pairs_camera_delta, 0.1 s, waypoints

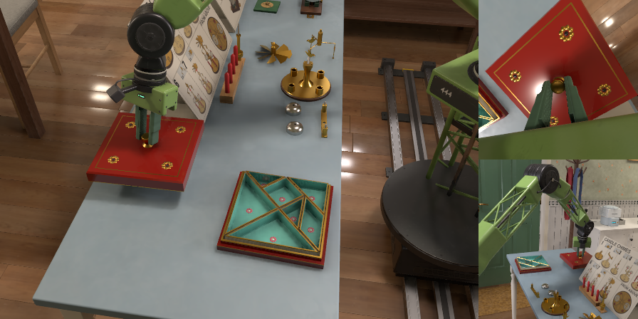R -198 -39 1048, -14 86 50, -85 -36 38, 23. Base. Camera 1574, -1 -72 -69

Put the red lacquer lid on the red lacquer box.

position x=+77 y=+17 z=-43 rotation rx=+0.1 ry=-0.3 rz=-0.1 grip=-23 | base forward=+0 left=+0 turn_left=+0.0
